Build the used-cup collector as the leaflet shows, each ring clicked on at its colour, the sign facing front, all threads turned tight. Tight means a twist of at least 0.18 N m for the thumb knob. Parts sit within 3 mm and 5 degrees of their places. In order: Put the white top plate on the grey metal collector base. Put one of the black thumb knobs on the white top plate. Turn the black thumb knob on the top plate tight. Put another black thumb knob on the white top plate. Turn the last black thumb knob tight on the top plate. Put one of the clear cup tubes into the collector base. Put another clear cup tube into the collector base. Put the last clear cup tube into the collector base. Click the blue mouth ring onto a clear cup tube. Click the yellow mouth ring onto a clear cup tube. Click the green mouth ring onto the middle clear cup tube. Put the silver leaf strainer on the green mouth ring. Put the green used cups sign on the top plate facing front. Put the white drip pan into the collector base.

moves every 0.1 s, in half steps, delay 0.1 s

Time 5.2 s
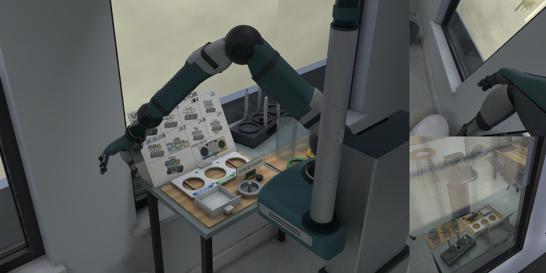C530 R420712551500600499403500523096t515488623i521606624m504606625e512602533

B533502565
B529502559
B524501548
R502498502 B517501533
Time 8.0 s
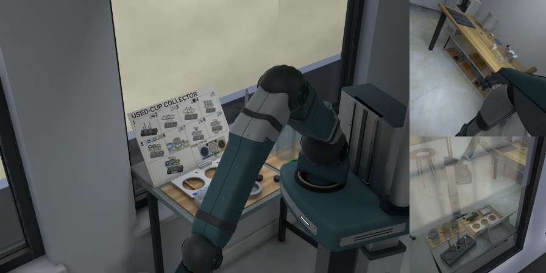C530 R486712382501600500442500418096t515488623i521606624m504606625e539602462

B491500569
B492500565
B493500560
B494500554
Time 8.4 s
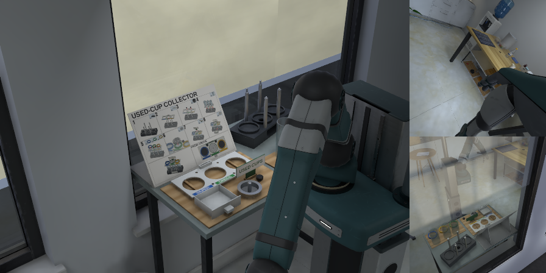C530 R519712366501600500460500408096t515488623i521606624m504606625e554602456

R498500500 B494500547
B495500540
B496500534
B497500526
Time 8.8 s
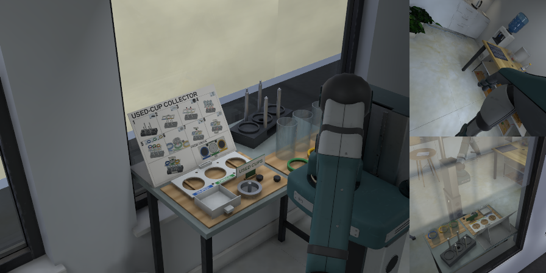C530 R542712359501600500473500404096t515488623i521606624m504606625e564602453

R498500500 B498500518
B499500510
R498500500
R498500500
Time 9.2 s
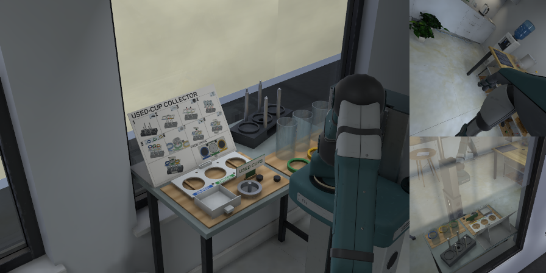C530 R551712358500600500478500402096t515488623i521606624m504606625e567602453

hold
hold
hold
R488496514500502500500t500508501i500493501m500492500
R472490531500506500500t500512501i500488501m500488500
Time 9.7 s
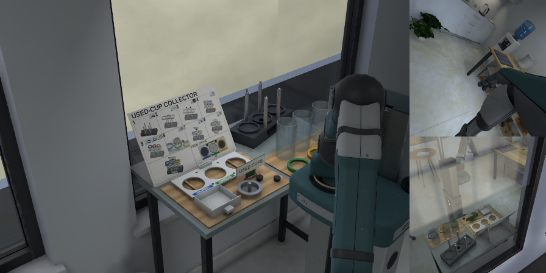C530 R550712358500600500478500402096t515488623i521605624m504606625e567601454

R457482551500510500500t500513501i500486501m500488500
R443478567500514500500t500512500i500489500m500488500
R435476579500516500500t500512500i500489500m500488500
R434478583502518500500t500512500i500490500m500488500
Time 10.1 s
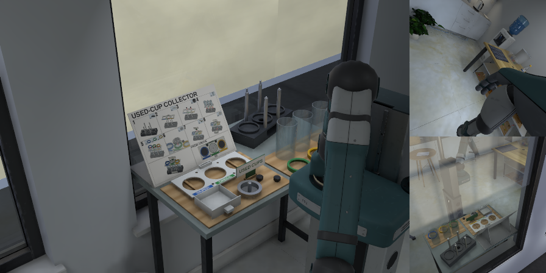C530 R540708370500600499469500405070t515504624i521588626m504590625e564594463

R434480587502518500500t500512500i500489500m500488500
R435480589502518500500t500511500i500488500m500488500
R435482591502518502500t500509500i500488500m500488500
R435484593502518502500t500509500i500494500m500493500
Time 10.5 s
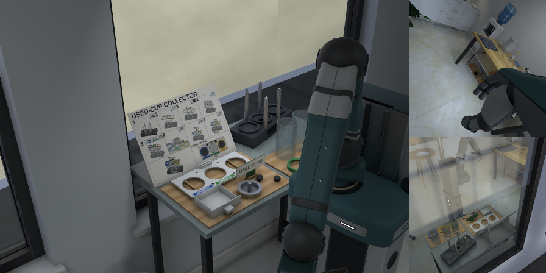C530 R527703389501600500457500410041t515519625i521574626m504574625e562588475

R438488594504520499500t500504500i500494500m500495500
R440490596504522499500t500503500m500496500
R442490600504522499500i500497499m500499499
R443492602504522499500t501510498i500493498m500496499
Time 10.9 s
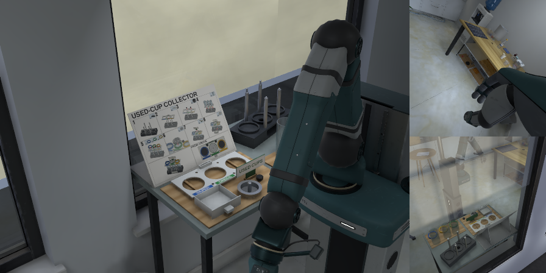C530 R516701407501600501445501417028t515524625i521567626m504568625e562584484

R445494601504522501500t500503499i500498499m500499499
R447496603502524502500t500507498i500496499m500497499
R449498605502526500500t499497501i500504501m500501501
R452498609504526499500
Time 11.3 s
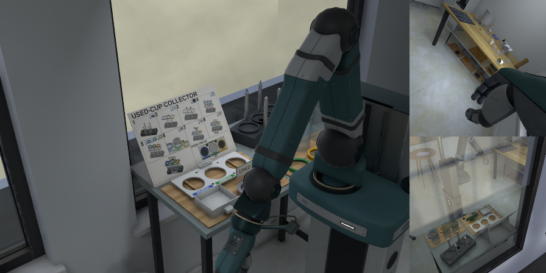C530 R504699431501600502430502429018t515531623i521562624m504565624e564580496

R454500608504526499500
R454502608504526499500
R456502610504528499500
R458504612504528499500
